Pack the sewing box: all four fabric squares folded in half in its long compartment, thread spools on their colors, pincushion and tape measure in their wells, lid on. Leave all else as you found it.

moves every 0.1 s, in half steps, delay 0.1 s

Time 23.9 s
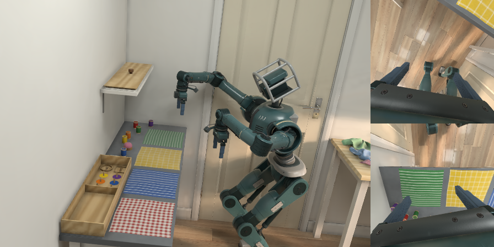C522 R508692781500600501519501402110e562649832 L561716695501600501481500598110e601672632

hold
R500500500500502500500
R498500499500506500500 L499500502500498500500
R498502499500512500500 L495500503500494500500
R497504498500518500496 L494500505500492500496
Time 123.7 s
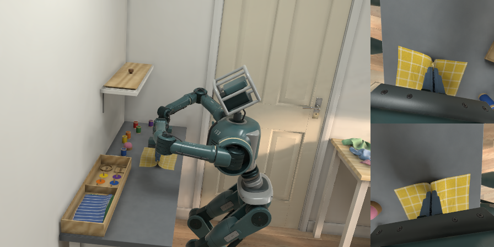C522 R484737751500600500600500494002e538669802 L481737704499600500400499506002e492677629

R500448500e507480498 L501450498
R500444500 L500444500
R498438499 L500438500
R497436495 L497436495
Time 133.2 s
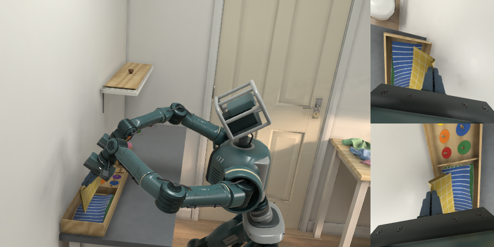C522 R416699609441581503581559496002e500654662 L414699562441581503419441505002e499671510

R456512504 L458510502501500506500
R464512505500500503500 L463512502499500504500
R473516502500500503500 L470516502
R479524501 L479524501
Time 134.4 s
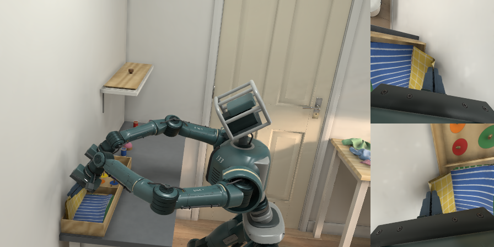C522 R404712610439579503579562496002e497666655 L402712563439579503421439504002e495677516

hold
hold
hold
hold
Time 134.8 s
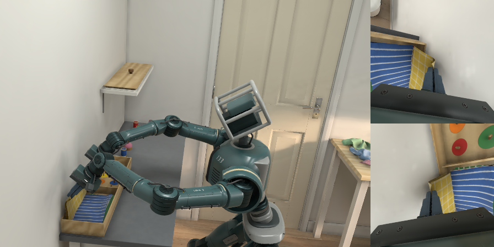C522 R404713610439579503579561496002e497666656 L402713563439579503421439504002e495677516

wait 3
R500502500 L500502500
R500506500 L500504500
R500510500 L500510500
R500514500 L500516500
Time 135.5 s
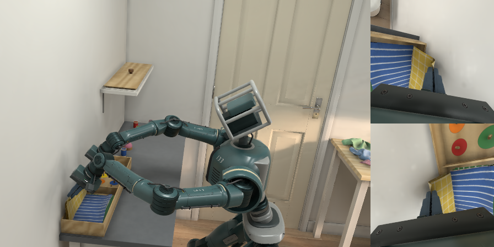C522 R404714610439579503579561496002e496667656 L402714563439579503421439504002e495678516

R500518500 L501518498
R503520500 L503520500
R508516499 L507518501
R514514498500500497500 L513514500501500498500e507498488
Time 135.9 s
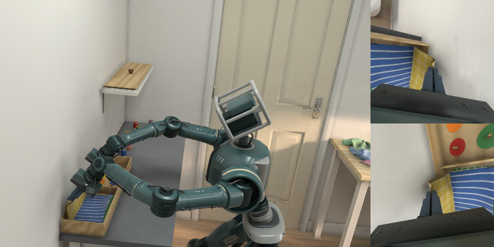C522 R405718610439579503579562496002e496668657 L403718563439579503421439504002e496680515

R523510500 L524510498501500496500
R530510498499500494500 L531508496499500494500
R530510498499500492500 L532510497499500494500
R528512497499500492500 L527512498501500493500
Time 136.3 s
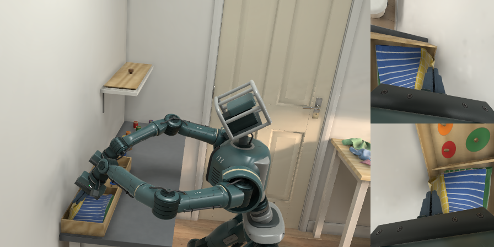C522 R411720609442581503581558496002e496666660 L409720562441581503419441504002e498679511

R527514498501500493500 L525516497499500492500
R526514500501500493500 L524516498499500492500
R524516498499500492500 L524516498499500492500
R522518497499500492500 L523516500499500492500
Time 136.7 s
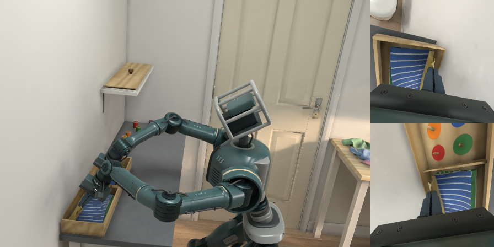C522 R417723609446584503584554496002e496665663 L414723562447584503416447505002e499680509

R521518499500500490500 L521518499500500490500
R521518499499500489500e500498500 L521518499499500489500
R520518498499500489500 L518516499499500489500
R518516496499500489500 L518516499500500490500
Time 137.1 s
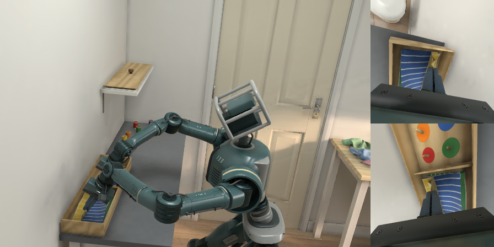C522 R421727609453588502588547495002e496665663 L419727562453588502412453505002e499680509

R517518498500500487500 L517518498499500489500
R516518499500500487500 L517518498500500487500
R516518499499500489500 L516520499500500487500
R517518498499500489500 L516520499500500487500
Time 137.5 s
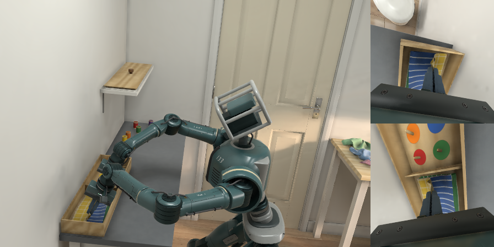C522 R425731609461592502592539495002e496667663 L422731562461592502408461505002e499681509

R517520498500500487500 L516520499498500486500
R514520498500500487500 L516518499497500488500
R513518500500500487500 L514518498499500489500
R516518499499500489500 L514518498500500487500
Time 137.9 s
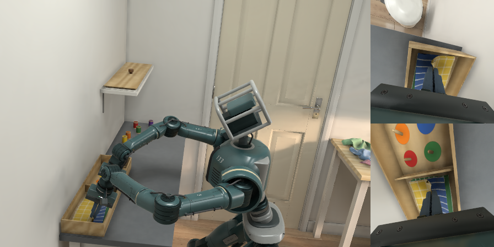C522 R428735608470595502595530495002e495670662 L426735562470595501405470505002e498683510

R513518500499500489500 L513518500501500488500
R510516500499500489500 L510516500499500492500
R508512499499500492500 L508512499498500493500
R508510499 L508510499499500494500
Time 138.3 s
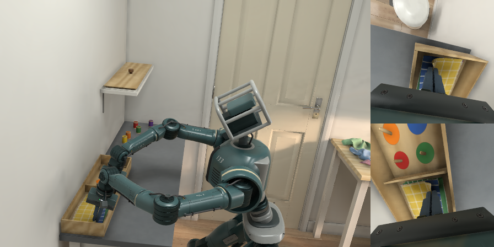C522 R431739608478597501597522495002e495673661 L428739561477597501403477505002e497684511

R506506499500500497500 L506506499501500496500
R503504500 L503504500
hold
hold
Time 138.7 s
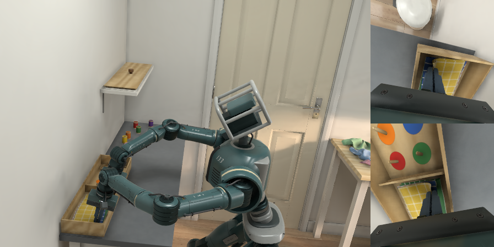C522 R431740608479598501598521495002e495673661 L429740561479598501402479505002e497684511

hold
hold
R500500500500500500515 L500500500500500500515
hold
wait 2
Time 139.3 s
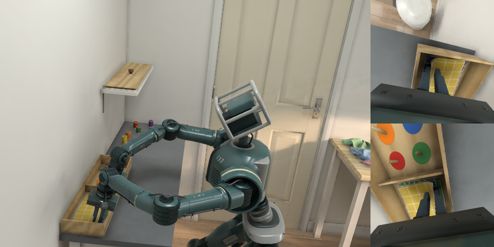C522 R431740608479598501598521495017e495673661 L429740561479598501402479505017e497684511

R500498500 L500498500498500499500
R500494500500500497500 L500494500500500497500
R500486500501500496500 L500486500500500497500
R503480500499500494500 L501480498501500496500
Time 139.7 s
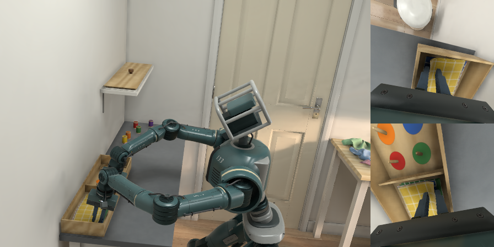C522 R431739608480598501598520495017e495673660 L429739561480598501402480505017e497684512

R503474500499500494500 L503474500499500494500
R502472501499500494500 L503472500499500492500
R503472500501500493500 L503470500499500492500
R504470501499500492500 L504470501499500494500
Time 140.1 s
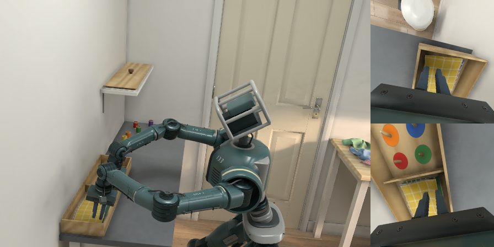C522 R432733608484599501599516495017e495671659 L429733561485599501401485505017e496681514

R506470499499500492500 L506470499499500494500
R506470499499500494500 L506470499501500493500
R507470498499500494500 L507470501501500493500
R507472501499500494500 L508472499499500494500
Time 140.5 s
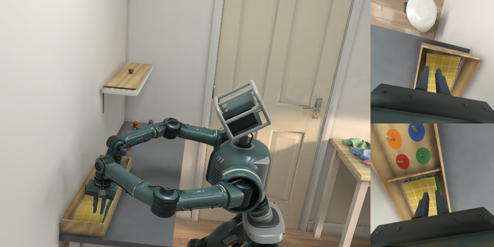C522 R433726608490599500599510495017e496669657 L431726561490599501401490505017e496678515

R508478499501500496500 L507478501499500494500
R506486499500500497500 L504486501
R500494500 L501494498
R499498502 L501498498
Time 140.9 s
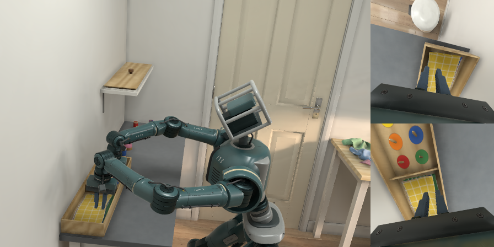C522 R434722608493600500600507495017e496668657 L432722561493600501400493505017e495676516

hold
L500500500
hold
R500500503
R502500504503498500500 L502500497
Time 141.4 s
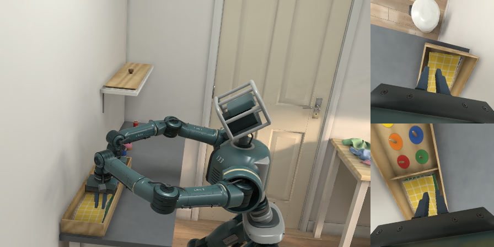C522 R434722608493600500600507495017e496668657 L432722561493600501400493505017e496676516

R503500510503494500500 L506500495
R503500515503490502500 L512498491
R504498524505488504503 L517498488498500499500
R507498531506484505500 L522498482
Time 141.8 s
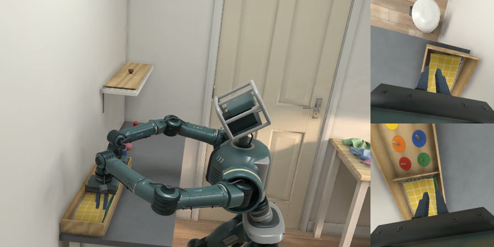C522 R435722612491600502600509501018e496666661 L434722559493600500400493505017e497676513

R509498537508478506505 L526498477
R508498545511474506500 L530496475501500498500
R510498549511474506503 L534496473
R511498551512472507500 L536496470500500497500
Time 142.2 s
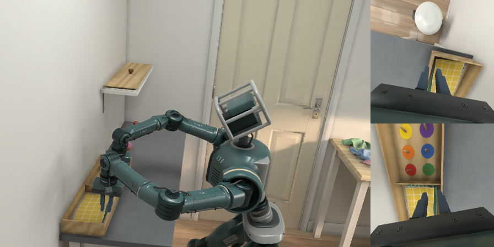C522 R437722621485599507597513520026e497663671 L441721554494600501400494505017e501677506

R513496555512470507503 L539494467
R513496555512468507500 L539494467
R511498554512468507504 L537496468500500497500
R511498554514470508500 L539496470e533494465
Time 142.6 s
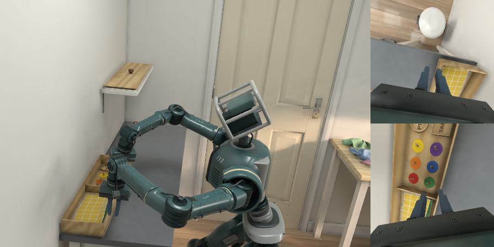C522 R439721633477597512589515544033e501660683 L449720547495600500400495505017e508677498

R511496554514470508503 L540496468
R513496555512468507500 L539494467500500497500
R511498554512470507503 L537496468
R509498553511470509500 L539496470
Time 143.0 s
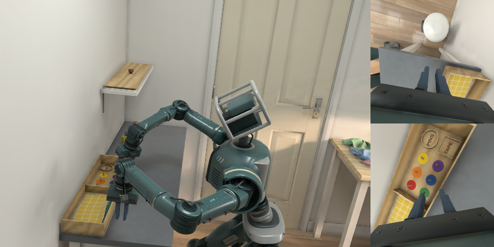C522 R442720645468594515575516565039e506658695 L458719540496600500400496505017e515676490

R511496554512470507503e533490551 L539496467500500497500
R513496555512470507500 L539496467
R511498554512470507503 L537496468
R511498554514470508500 L539496470500500497500
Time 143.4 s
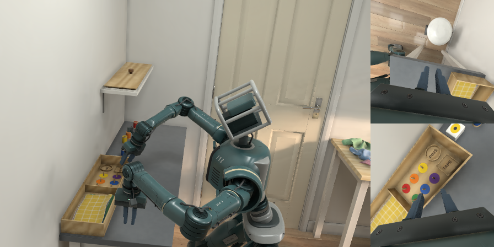C522 R444720657459590514557513581045e513657707 L467718533497600500400497505017e523677484

R511496554514468508504 L540494468
R511496551512470507500 L537494468
R511498551512470507500 L537496468500500497500
R511498547512472507500 L536496470
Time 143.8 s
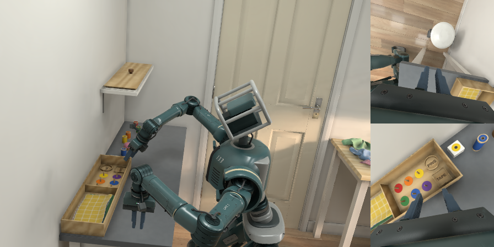C522 R446719669450586512535507593049e523659718 L475717526499600500400499505017e532679479

R510498543509474507504 L532496472
R509498537508478506500e539506531 L528496477
R507498531508482503500 L521498483
R506498525506486502500 L517500485500500497500
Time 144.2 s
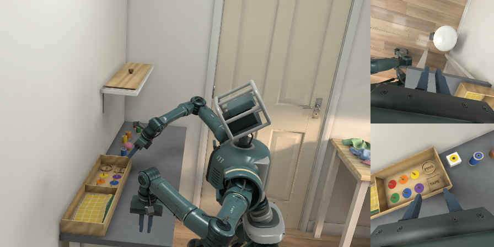C522 R448718677445583508518502598053e531661725 L482716521499600500400499505017e539680476

R504500518503490502500 L513500490
R501500511503494502500 L508498493
L504498495
L501500498
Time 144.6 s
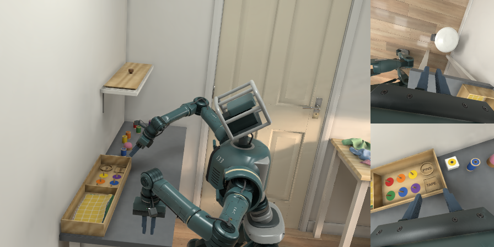C522 R449718680443582507513500599053e534663727 L484716520500600500400500505017e541680475

R500500500
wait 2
B500499500
B501495501
B503490502
B504485503
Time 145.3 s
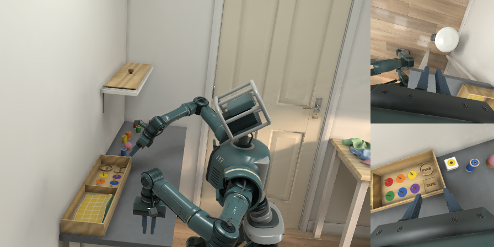C522 R448718681443582507513500599053e533663729 L483716521500600500400500505017e541680477

L500500500 B505480504
B506475505
B507472505
B508469506
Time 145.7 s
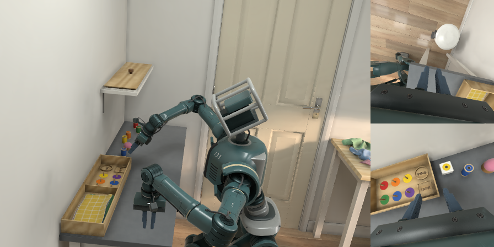C522 R445718690443582506511500599053e529663739 L483716530500600500400500504017e541680487

B508466507
B509465507
B509464507
R500500500 B509464507
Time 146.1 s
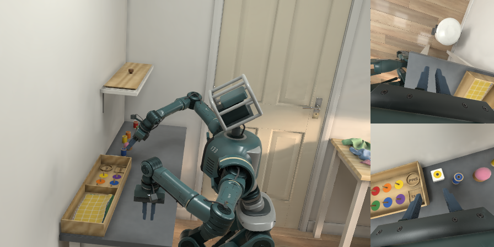C522 R440718702443582505509500600053e523663753 L481716544500600500400500502017e540680502

B509465507
B509466506
B508468506
B507472506
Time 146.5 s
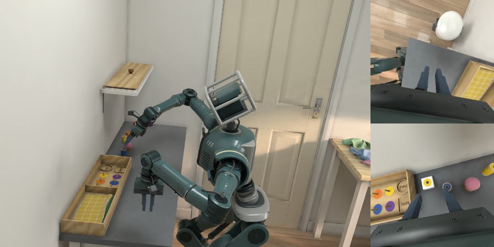C522 R435718715443582504507500600053e517663767 L479716557500600500400500500017e539680516

B506475505
B505479504
B504484503
B503488502
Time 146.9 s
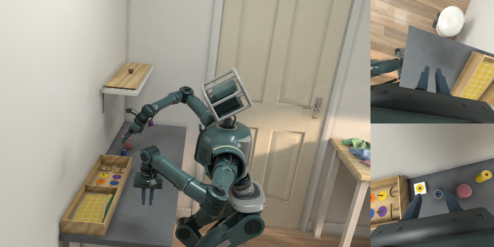C522 R432718723443582503506500600053e513663776 L478716565500600500400500498017e539680525

B502493501
hold
hold
R500504500
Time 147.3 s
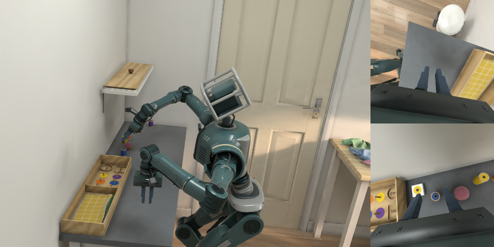C522 R431718724443582503506500600053e513663778 L478716567500600500400500498017e538680527

R499508502
R498516503
R495524503
R494532505
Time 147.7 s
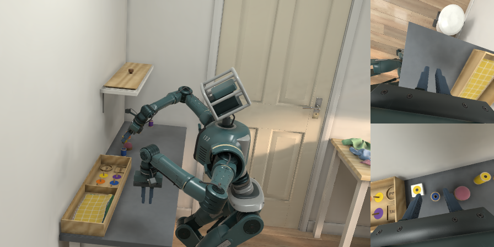C522 R431722724443582503506500600053e512664778 L478716567500600500400500498017e538680527

R494534505
R496534505
R498534503
R496536502
